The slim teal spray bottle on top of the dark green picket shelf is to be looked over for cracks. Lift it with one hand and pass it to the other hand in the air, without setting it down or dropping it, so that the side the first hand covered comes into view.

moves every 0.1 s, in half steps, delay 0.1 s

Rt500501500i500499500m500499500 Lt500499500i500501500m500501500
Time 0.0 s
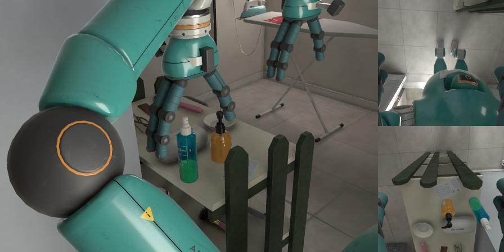C527 R552563433499600499423499436126t500425646i512574647m488574647e616542425 L498570379500600499578501563126t500575645i512426647m488426647e471542316

R500502500500498503500t500509500i500491500m500491500 L499502504503502500500t500491500i500509500m500509500
R500504500500496506500t500512500i500488500m500488500 L496506507506504500500t500488500i500512500m500512500
R501508501502490513500t500511500i500489500m500489500 L494514516514510499500t500489500i500511500m500511500
R501512501502484521500t500508499i500490499m500490499e536528525 L488520525521516498500t500492500i500511500m500511500
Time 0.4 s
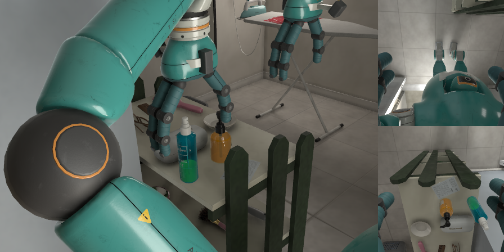C527 R552564433496600500425497434111t500435646i512563647m488563647e618542426 L497571380500600503579498561112t500565646i512436647m488436647e470543316

R501514501503482527500t500506500i500489500m500489500e542540534 L487524529527518497500t500493500i500511500m500511500
R502516504501480528500t500506500i500489500m500489500e547544532 L486528533530520497500t500494500i500511500m500511500
R503514503503480530500t500506500i500495500m500495500e546546529 L486530533530520497500t500494500i500504500m500504500e458538483
R501514501503480530500t500507500i500496500m500496500e546548526 L483528533530520497500t500494500i500504500m500504500e458544486
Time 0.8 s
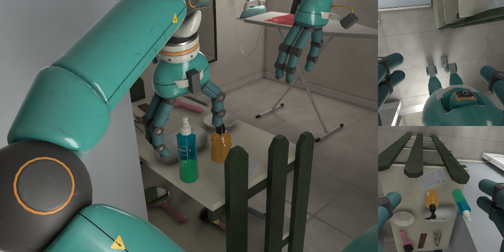C527 R552567434476597500437484424091t500443646i512551647m488551647e627550432 L495576387504597523587486547091t500557646i512449647m488449647e464548312

R500516503501478528500t500499500i500499500m500499500e545548522 L482530535530520497500t500497500i500500499m500500499
R502518504501478528500t500503501i500493500m500493500e545550519 L483530533530520497500t500498500i500506500m500506500
R503516503503480530500t500502500i500499500m500499500e547548514 L486528533530520497500i500502500m500502500
R503516503503480530500t500502500i500499500m500499500 L484530535528520496500t500498499i500502500m500502500
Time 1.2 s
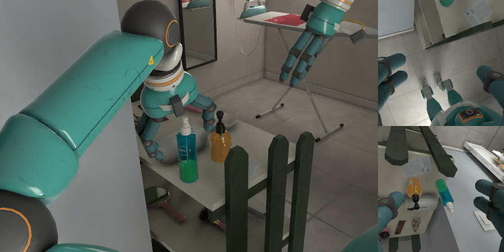C527 R552571434455589496454474415084t500446646i512547647m488547647e637561437 L491583395511590543593475528084t500553646i512452647m488452647e455556308

R502516504503480530500t500511500i500494500m500494500 L483528533530520497500t500489500i500508500m500508500
R502518504501480528500t500503500i500501500m500501500 L483530533528520499500t500497500i500499500m500499500
R500518503501480528500t500505500i500498500m500498500 L484530535528520499500i500498500m500498500
R502518504504480528500t500497499i500504500m500504500 L484530535530520497500
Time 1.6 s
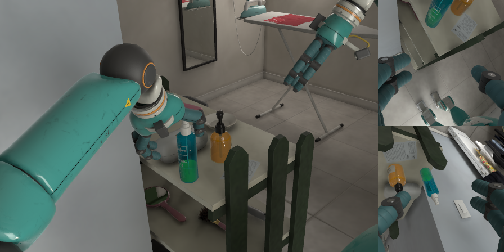C527 R552574435437577490475468409075t500453646i512545647m488545647e648570437 L489589403521578558595469507075t500547646i512455647m488455647e449565303

R502518504504478528500 L483530533530520497500
R500518503501478528500 L483530533530520497500
R500518503501480528500 L483530536528520496500
R502518504501480528500 L483532536528522496500
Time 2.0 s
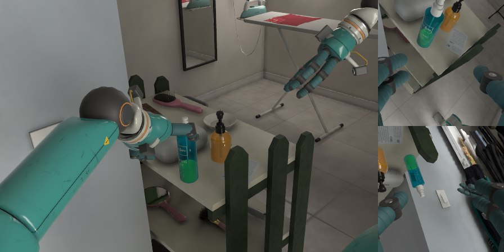C527 R551578435424562480497467406080t500451645i512548647m488548647e657578434 L485595411533563570593467485080t500549646i512452647m488452647e445574300

R502518504503480530500 L484532535530522497500
R499518504503480530500 L482532535530520497500
R499518504504478528500 L483532536528520499500
R500518506504478528500 L483532536528520499500
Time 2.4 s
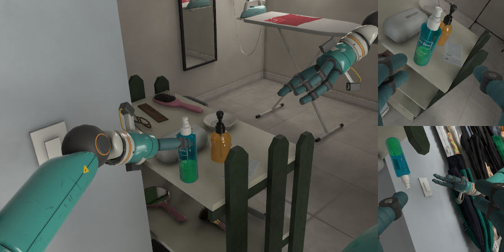C527 R551581436416545469518470406080t500451645i512548647m488548647e664583430 L482602419547546576588470463080t500549646i512452647m488452647e441585302

R499520504503480530500 L485532537530520497500
R499520504503480530500 L485532537530522497500
R499518504504480528500 L483532536531522499500
R499518504504478528500 L483532536531520499500
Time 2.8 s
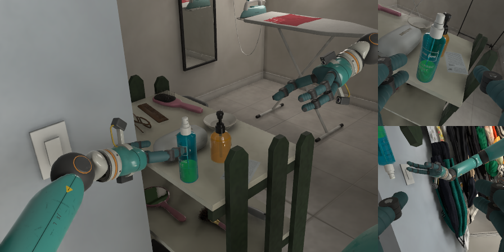C527 R551585437414527457539479410080t500451645i512548647m488548647e666586429 L479608428560528575580479444080t500549646i512452647m488452647e438602309

R497518503504478528500 L485532537530520497500e509578552
R497520503503480530500 L485532537530520497500e517574559
R499518504503482527500 L487528534528520499500
R499514504502484524500 L489526530524518498500
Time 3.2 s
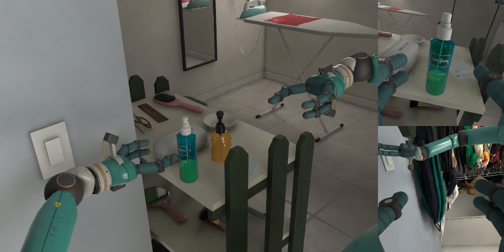C527 R551588437418509444555491417080t500451645i512548647m488548647e663585432 L476615436572509569570491429080t500549646i512452647m488452647e440620320

R499510501504486520500 L490520523518512498500e526546548
R500508500502492513500 L495516514511506500500e521536533
R500504500500496506500 L499506507507504501500e511518518
L500502503
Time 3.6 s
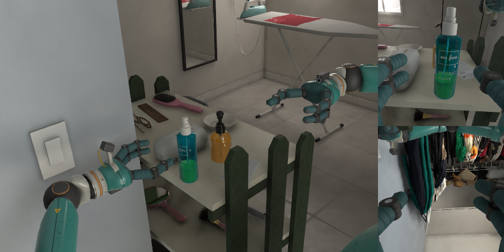C527 R551590438422500437563500422080t500451645i512548647m488548647e660585435 L474618440577500564564500423080t500549646i512452647m488452647e445631330

hold
hold
L503500500t500499500i500501500m500501500
L510502504t500495500i500505500m500505500
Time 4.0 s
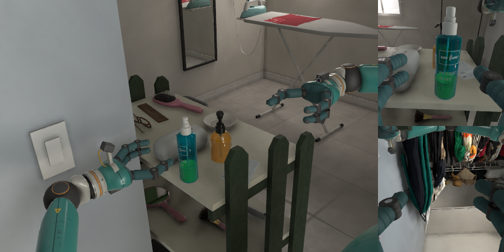C527 R550590438422500437563500422080t500451645i512548647m488548647e659585436 L474618440578500563563500422080t500549646i512452647m488452647e445631331

L523502510
L546504521i500505500m500505500
L559504530i500505500m500505500
L557504533t500499500i500505500m500505500
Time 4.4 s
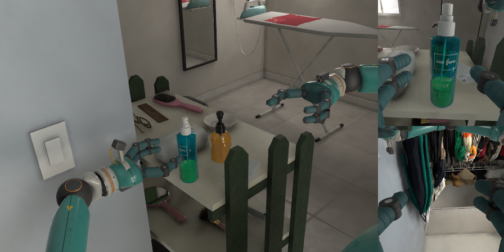C527 R550590437422500437563500422080t500451645i512548647m488548647e659585436 L482619443578500563563500422070t500544646i512457647m488457647e446632333

L545502531t500496500i500505500m500505500
L531500523i500505500m500505500
L518500513t500496500i500505500m500505500
L507500507t500495500i500505500m500505500
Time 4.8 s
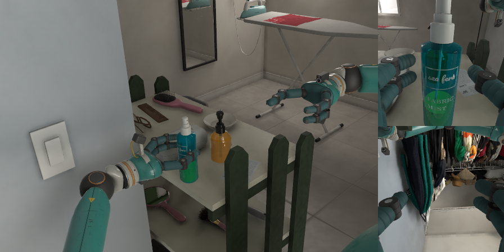C527 R551590438422500437563500422080t500451645i512548647m488548647e659585436 L491619449578500563563500422061t500541646i512463647m488463647e449633338

Lt500495500i500505500m500505500
Lt500495500i500505500m500505500
Lt500495500i500505500m500505500
Lt500495500i500505500m500505500
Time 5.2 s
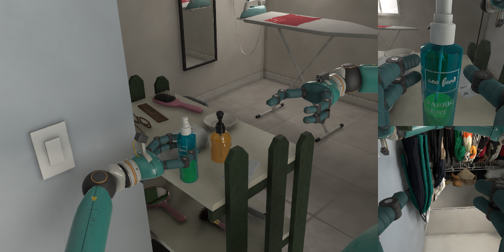C527 R551590438422500437563500422080t500451645i512548647m488548647e659585436 L491619450578500563563500422050t500536646i512468647m488468647e450633339

Lt500494500i500505500m500505500
Lt500494500i500505500m500505500
Lt500496499i500503499m500502499
Lt500491497i500506498m500506498
Lt500486496i500510497m500510497
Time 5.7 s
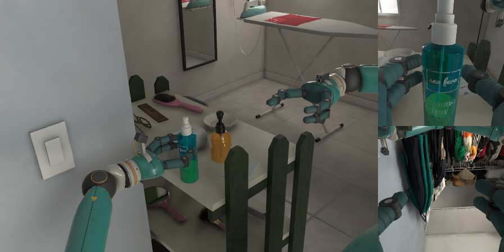C527 R551590438422500437563500422080t500451645i512548647m488548647e659585436 L491619450578500563563500422044t500532646i512471647m488471647e450633339

L500498500
R499500499 L500490500i500511498m500511498
R497500497 L500474497t500487497
R490502493 L501448490
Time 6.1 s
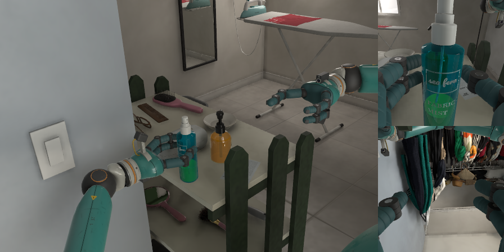C527 R550590437422500437563500422080t500451645i512548647m488548647e659585436 L491618450578500563563500422042t500531645i512472646m488472646e450633339

R481502488 L503428481e482458487
R471502481 L507416466e476450473
R462502476 L511412450e473452461
R454502471 L512416437e472456450
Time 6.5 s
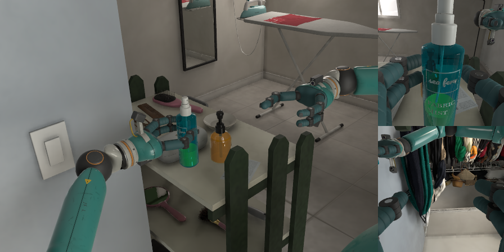C527 R545590434422500437563500422080t500451645i512548647m488548647e657585437 L492602444577500563563500423042t500531645i512472647m488472647e446624336

R446504470e467486518 L513424427
R442504466e460482520 L515430419
R439504463 L516440414
R436506460 L518452410
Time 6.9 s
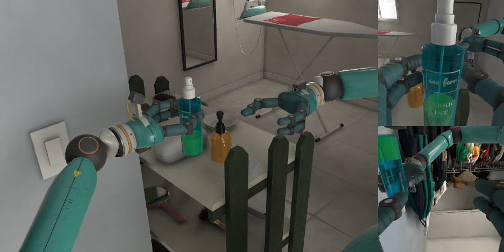C527 R533591427423500437563500423080t500451645i512548647m488548647e650582441 L495585427577500563563500423042t500531645i512472647m488472647e440615323

R433506460 L518460413
R440506464 L515472422
R451504471 L513482436
R468502481 L510492457
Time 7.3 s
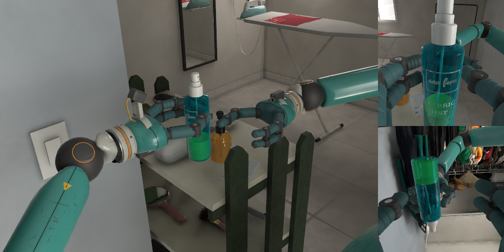C527 R519592419423500437563500423080t500451645i512548647m488548647e639580447 L498578409577500564564500423042t500531645i512472647m488472647e437610307

R481500488e480492504 L506496476
L504498490
L500500497
hold
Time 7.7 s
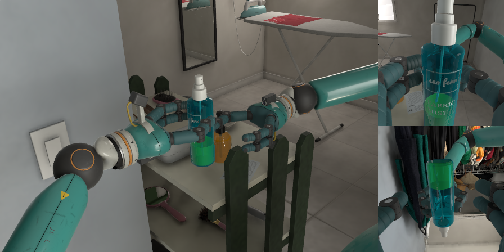C527 R515592417422500437563500422080t500451645i512548647m488548647e634579448 L500577404577500563563500423042t500531645i512472647m488472647e437609301

R499500501
R496500499t500506500i500496500m500496500
R484500488i500490500m500490500
R469500474i500496500m500496500
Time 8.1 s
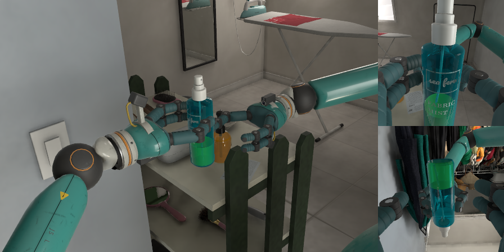C527 R515592417422500437563500422076t500453645i512546647m488546647e633579448 L499577404578500563563500422042t500531645i512472647m488472647e437609301

R453500459i500495500m500495500
R443500453t500504500i500495500m500495500
R453498462501500501500t500504500
R472500477t500505500i500495500m500495500
